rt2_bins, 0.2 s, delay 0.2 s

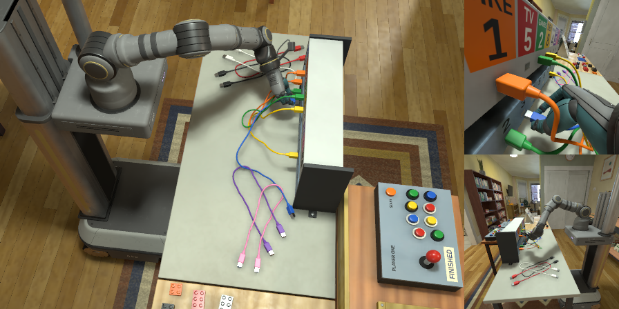R 573 101 91, 59 -2 -80, -2 -100 0, 4, tips 9 26 105, 13 49 106, 5 37 55. Base. Camera 491 -824 1262, -6 51 -86, 99 12 0

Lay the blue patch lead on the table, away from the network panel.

0 129 128 128 128 128 128 255 128 128 128 128 128 128 128 128 128 128 128 128
